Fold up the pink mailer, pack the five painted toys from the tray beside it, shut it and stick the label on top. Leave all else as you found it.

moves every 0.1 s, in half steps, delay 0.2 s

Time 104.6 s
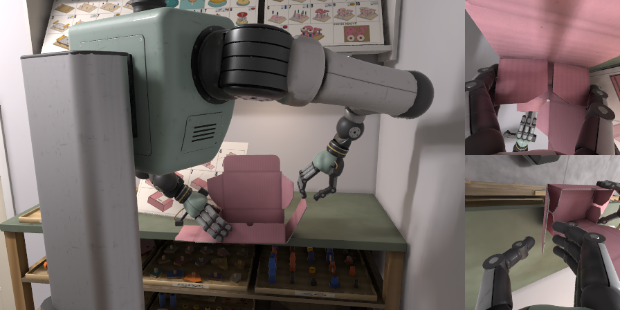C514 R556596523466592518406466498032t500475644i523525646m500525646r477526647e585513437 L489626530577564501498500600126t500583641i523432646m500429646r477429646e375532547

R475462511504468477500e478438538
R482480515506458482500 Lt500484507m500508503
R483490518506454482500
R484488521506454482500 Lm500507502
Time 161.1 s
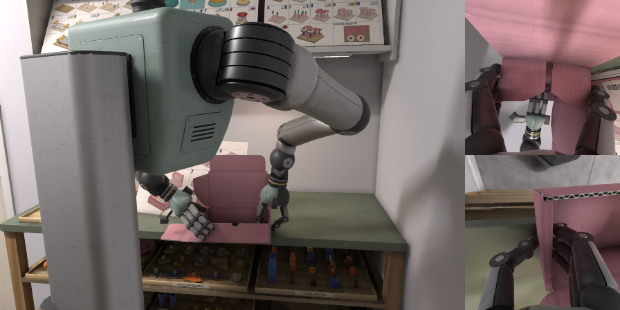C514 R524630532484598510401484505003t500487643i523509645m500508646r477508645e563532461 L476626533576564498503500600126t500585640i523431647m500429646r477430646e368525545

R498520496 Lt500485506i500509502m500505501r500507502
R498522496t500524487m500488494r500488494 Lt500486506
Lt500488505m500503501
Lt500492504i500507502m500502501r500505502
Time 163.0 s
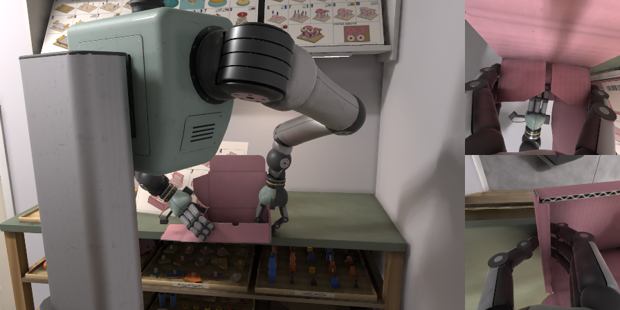C514 R524631532490599508401489507007t500486642i523511645m500511645r477511645e560532464 L476626534577564497503500600126t500583640i523432647m500430646r477430646e368525545

Rt500499499i500503499m500503500r500503500 Lt500497502i500501500
Rr500502500 Lr500501500
Ri500502500 Lt500497501i500501500
Rt500502499 Li500501500
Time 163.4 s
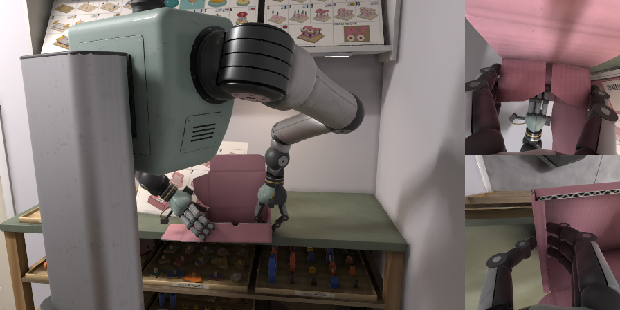C514 R524630532490599508401490507013t500483643i523514645m500514645r477514645e560531464 L476626533577564497504500600126t500584640i523431647m500430646r477430646e368525545

R502500497t500503499i500499500m500499500 Lt500498501i500500501
R504500498r500499500 Li500500501
Rt500504498
Li500500499r500502501
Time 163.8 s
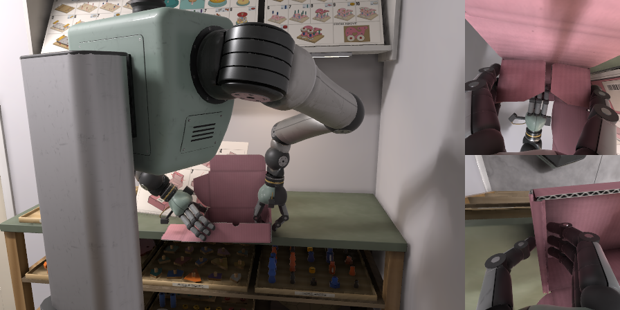C514 R524630532490599508401489507014t500483642i523515645m500514645r477514645e560531464 L477626533577564497504500600126t500584640i523430647m500429646r477429646e368525546

Ri500498500
Rt500503499m500498500 Li500501500
Rt500503499 Li500499500
R499490497499500497500r500499500
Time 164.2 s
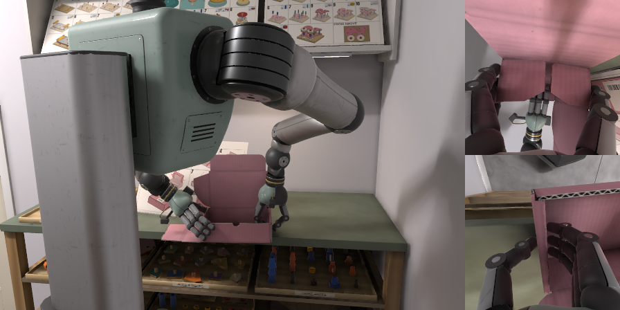C514 R525630532490599508401489507012t500484641i523514645m500514645r477514645e560531464 L477626533577564497504500600126t500584640i523430647m500429646r477429646e368525546

R499460495497500494500t500503499
R499434495494500490500m500499499 Li500501500
R498424496495500488500e492442526 Lt500497502r500503501
R496432495495500488500i500499499e490434525
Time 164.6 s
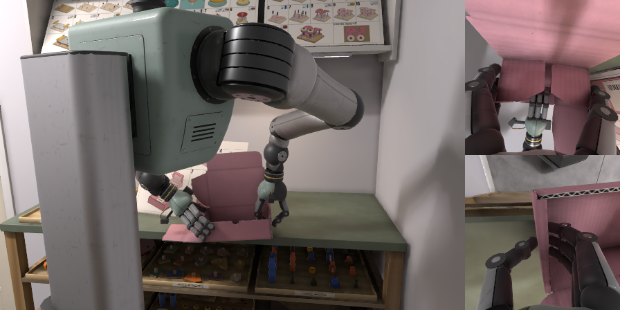C514 R525623531495600506400494507012t500484642i523514645m500513646r477514645e560527465 L476626533577564497504500600126t500584640i523429647m500429646r477429646e368525545

R499460495e490460517 Le510500506
Lt500496502
Rt500504499 Lt500495502i500501500r500506502
hold
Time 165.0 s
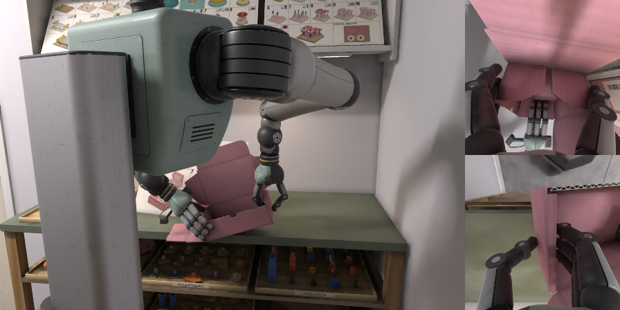C514 R525614531500600504400500507012t500484642i523514645m500514645r477514645e559518468 L476626533577564497504500600126t500584640i523430647m500429646r477428646e369525546

R499502497 Lt500496502
R498520496i500498499 Lt500497502r500505502
R497540498 Li500499500r500504502
R497548498i500498500
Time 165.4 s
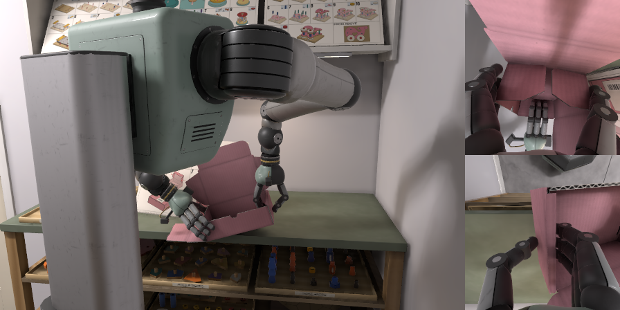C514 R525617531500600503400500507011t500484642i523514645m500513645r477514645e559519468 L476626533577564497504500600126t500584640i523431647m500429646r477429646e369525546

R497544498
R497536498t500505498 Lm500503501
R498528496 Lt500493503i500502500m500504501r500504501
R499524497 Lt500493504i500502501m500505502r500503501
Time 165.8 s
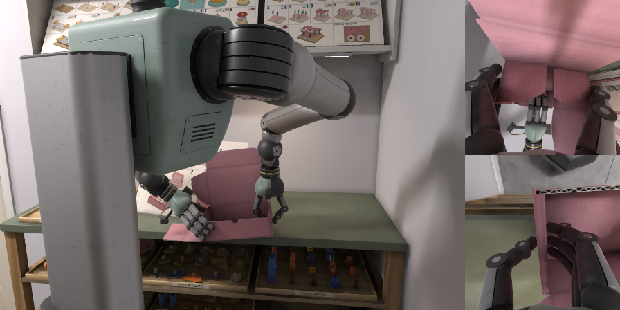C514 R525626531500600503400500507012t500484642i523513645m500513645r477513645e557525469 L476626534576565498503500600126t500585640i523430647m500430646r477429646e369525546

R499520497t500506497 Lt500494503
R499510497m500500501 Lt500495502m500503501
Rt500506497
R498498499 Lt500494503m500504501
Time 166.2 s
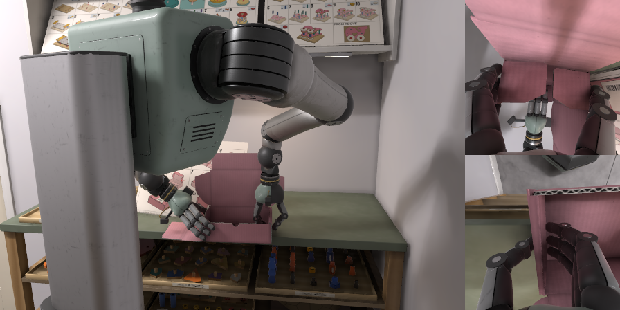C514 R525630531500600503400500507011t500485642i523513645m500513645r477513645e556527469 L476626534576565498503500600126t500585640i523432648m500431647r477429646e369525546

Lt500495503
Rt500504498i500501500m500502500r500502500 Lt500496503i500499500m500502501r500502501
R497496498t500497500i500509500m500509500r500509500 Li500499499r500501500
Rt500489502i500515501m500513501r500513501
Rt500486502i500516501r500512501 Lt500492504i500501500m500504501r500502501
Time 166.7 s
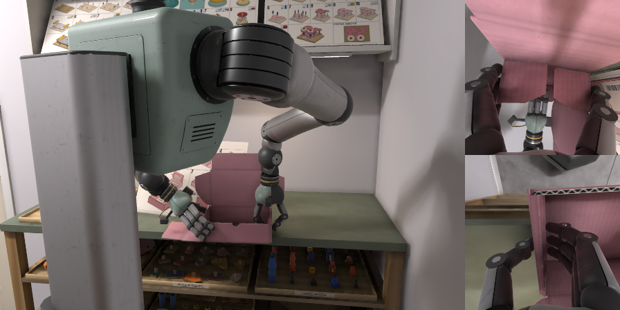C514 R524630531500600503400499507018t500482642i523518645m500518646r477518645e556527469 L476626534576565498503500600126t500585640i523432647m500431647r477429646e369525546

R498494499t500486502i500514501m500507501 Lt500490505i500503501m500506502r500503501
R501496498t500491502i500504501m500504500 Lt500490504r500504501
R502498497t500497501i500499500 Lt500492504
Rt500501501i500496500m500502500 Lt500490504i500506500m500510501r500507501
